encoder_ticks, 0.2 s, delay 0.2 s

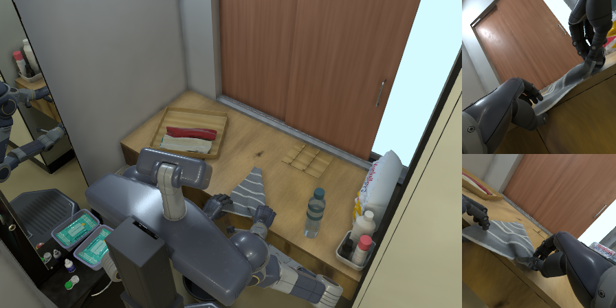R joints 51 53 -127 113 -32 -58 93, 451 -31 839, 49 20 -85, 81 26 53, 0, tips 17 46 121, 22 59 126, 4 55 124, -13 51 122, -28 53 109. L joints -9 -28 -6 95 26 28 -23, 433 133 796, 82 -8 -57, -58 -2 -82, 29, tips 15 -26 124, 21 -69 125, 4 -71 125, -13 -69 122, -27 -72 109. Torso joints 552. Base. Camera -413 -544 2235, 55 43 -72, 60 -80 -1
2628,2646,606,3329,1681,1389,3110,0,17,46,121,22,59,126,4,55,124,-13,51,122,-28,53,109,1943,1730,1979,3133,2346,2363,1784,29,15,-26,124,21,-69,125,4,-71,125,-13,-69,122,-27,-72,109,552,0,0,2048

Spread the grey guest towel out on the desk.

2628,2646,606,3329,1681,1389,3110,0,18,61,114,20,43,120,5,50,122,-13,51,122,-28,53,109,1950,1722,1974,3147,2348,2353,1778,18,15,-30,124,21,-63,125,4,-63,125,-13,-63,122,-27,-65,109,552,0,0,2048
